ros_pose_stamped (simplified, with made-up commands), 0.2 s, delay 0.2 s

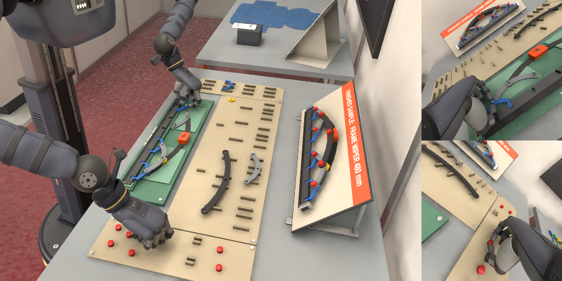R 527 -361 0, 0 0 -100, 97 25 0, 2, tips 18 34 106, 18 57 108, 7 45 63, -10 43 56, -22 42 51. L 328 172 15, -2 -15 -99, -99 -10 4, 4, tips 17 -33 107, 18 -59 108, 6 -45 62, -10 -43 56, -22 -42 51. Camera 865 -791 658, -34 74 -58, 90 43 2
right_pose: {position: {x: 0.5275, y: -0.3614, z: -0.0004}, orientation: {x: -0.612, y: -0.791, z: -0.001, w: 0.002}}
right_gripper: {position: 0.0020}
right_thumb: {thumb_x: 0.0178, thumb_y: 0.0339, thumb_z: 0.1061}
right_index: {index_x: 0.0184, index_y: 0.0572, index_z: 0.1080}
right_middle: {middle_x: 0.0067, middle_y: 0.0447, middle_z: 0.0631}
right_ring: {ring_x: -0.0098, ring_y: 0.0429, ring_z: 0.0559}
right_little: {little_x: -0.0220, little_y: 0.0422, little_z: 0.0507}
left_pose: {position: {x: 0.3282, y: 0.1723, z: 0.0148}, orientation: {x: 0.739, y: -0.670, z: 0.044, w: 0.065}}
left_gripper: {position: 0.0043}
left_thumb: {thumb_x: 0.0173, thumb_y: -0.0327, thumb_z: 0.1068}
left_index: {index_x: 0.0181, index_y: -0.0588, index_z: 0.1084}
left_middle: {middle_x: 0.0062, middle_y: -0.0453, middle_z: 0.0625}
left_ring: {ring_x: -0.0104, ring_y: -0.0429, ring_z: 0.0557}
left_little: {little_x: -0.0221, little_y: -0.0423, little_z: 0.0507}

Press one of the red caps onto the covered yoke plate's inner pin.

right_pose: {position: {x: 0.5277, y: -0.3616, z: -0.0015}, orientation: {x: -0.612, y: -0.791, z: -0.002, w: 0.002}}
right_gripper: {position: 0.0000}
right_thumb: {thumb_x: 0.0181, thumb_y: 0.0399, thumb_z: 0.1030}
right_index: {index_x: 0.0195, index_y: 0.0503, index_z: 0.1048}
right_middle: {middle_x: 0.0067, middle_y: 0.0448, middle_z: 0.0630}
right_ring: {ring_x: -0.0101, ring_y: 0.0422, ring_z: 0.0564}
right_little: {little_x: -0.0217, little_y: 0.0422, little_z: 0.0506}
left_pose: {position: {x: 0.3288, y: 0.1739, z: 0.0297}, orientation: {x: 0.739, y: -0.670, z: 0.042, w: 0.059}}
left_gripper: {position: 0.0000}
left_thumb: {thumb_x: 0.0178, thumb_y: -0.0378, thumb_z: 0.1034}
left_index: {index_x: 0.0195, index_y: -0.0518, index_z: 0.1047}
left_middle: {middle_x: 0.0062, middle_y: -0.0445, middle_z: 0.0633}
left_ring: {ring_x: -0.0102, ring_y: -0.0424, ring_z: 0.0559}
left_little: {little_x: -0.0217, little_y: -0.0422, little_z: 0.0506}
